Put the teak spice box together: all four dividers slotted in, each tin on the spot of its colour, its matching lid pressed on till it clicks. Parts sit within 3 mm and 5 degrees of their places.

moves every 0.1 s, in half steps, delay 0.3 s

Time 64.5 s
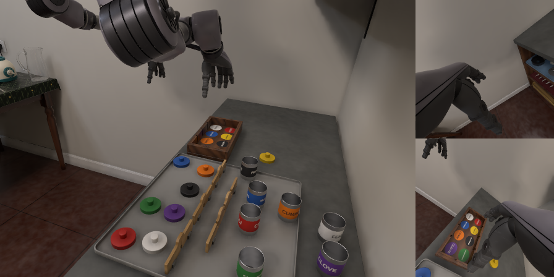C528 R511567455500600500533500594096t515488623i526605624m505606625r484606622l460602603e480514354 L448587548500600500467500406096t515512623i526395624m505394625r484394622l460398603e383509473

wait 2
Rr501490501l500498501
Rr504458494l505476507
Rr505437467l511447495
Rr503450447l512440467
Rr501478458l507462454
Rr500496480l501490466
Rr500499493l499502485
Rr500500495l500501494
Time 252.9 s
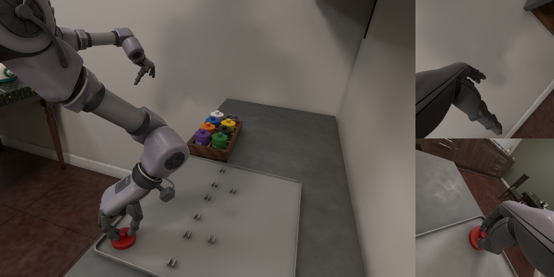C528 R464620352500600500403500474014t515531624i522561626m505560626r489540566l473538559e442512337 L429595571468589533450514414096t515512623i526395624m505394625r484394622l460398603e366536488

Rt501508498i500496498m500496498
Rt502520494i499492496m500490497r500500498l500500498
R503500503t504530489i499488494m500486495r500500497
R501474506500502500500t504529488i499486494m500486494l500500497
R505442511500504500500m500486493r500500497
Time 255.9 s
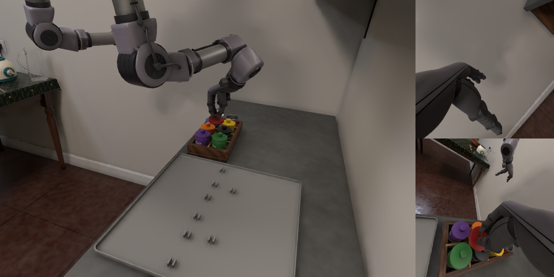C528 R518591463499600500440499580008t514534624i521557625m505557625r488542556l472541551e471537395 L429595571468589533450514414096t515512623i526395624m505394625r484394622l460398603e366536488

R546490594502530500500
R539506583500526500500
R534524568500522498500
R519538541502514498500t503527489m500484492
R508544517502506498500
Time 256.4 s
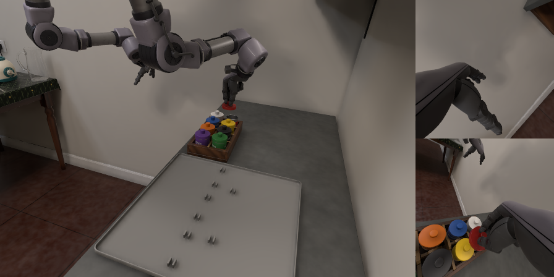C528 R530589489499600500466500594008t514534624i521557625m505557625r488542556l472541551e478533418 L429595571468589533450514414096t515512623i526395624m505394625r484394622l460398603e366536488

R502532502
hold
hold
hold
R500520502
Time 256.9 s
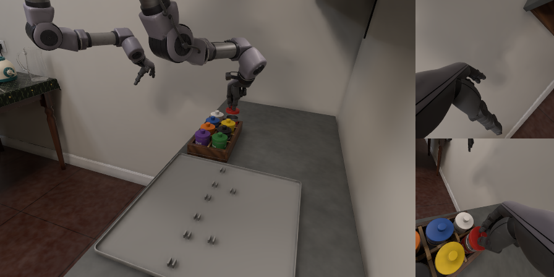C528 R534597497500600500474500597008t514534624i521557625m505557625r488542556l472541551e483528427 L429595571468589533450514414096t515512623i526395624m505394625r484394622l460398603e366536488

R501536504
R500532502
R500524500i499487495m500484491
R500520498
R497518497
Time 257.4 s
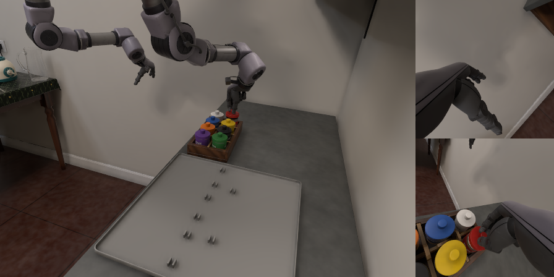C528 R534602498500600500474500596008t514534624i521557625m505557625r488542556l472541551e484528428 L429595571468589533450514414096t515512623i526395624m505394625r484394622l460398603e366536489

R497518495
R494524491
R494524491t504528488i499486494m500487494
hold
hold
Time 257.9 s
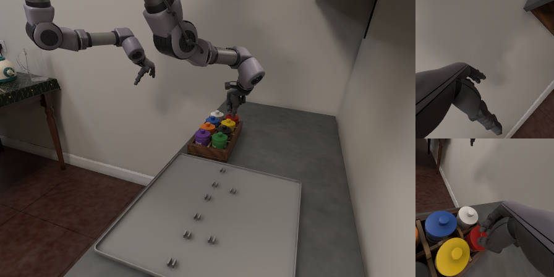C528 R534605498500600501474499596008t515534624i521557625m505557625r488542556l472541551e485527429 L429595571468589533450514414096t515512623i526395624m505394625r484394622l460398603e366536488

R495512497
R496502501500500500500t503521492i499489496m500490495
R498500500t501507498i500496499m500496499
R498500500t500499500i500501500m500500499
Rm500501500
Ri500501500
Rt500500499i500501500m500501500
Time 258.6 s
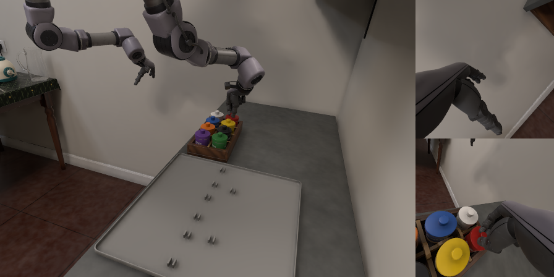C528 R534605498500600501474499596010t515533624i521557626m505558625r488542556l472541551e485527429 L429595571468589533450514414096t515512623i526395624m505394625r484394622l460398603e366536489

Rt500498500i500503500m500503500
Rt500494500i501508500m500508500r500499503l500499502
Rt500493500i501510499r500499505l501498505
Ri501506500m500504500r500499505l501498506
Rt501496500i500501500r500499506l500498505
R500498500t501500500r500499505l500499503
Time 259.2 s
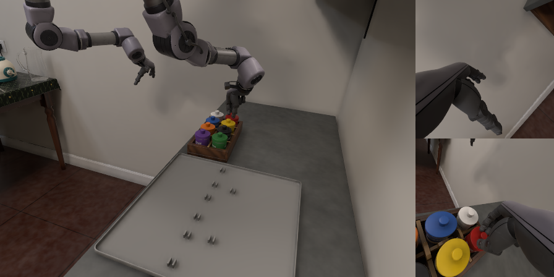C528 R534605498500600501474499596020t515528624i522564625m505564625r488542558l472540552e485527429 L429595571468589533450514414096t515512623i526395624m505394625r484394622l460398603e366536489

R498492498t500502500l500500502
R486478491
R471460482t500499500i500504500m500503500r500500501l500500501
R457444475t500494500i501507500m500507500
R450432470t500491500i501510500m500510500
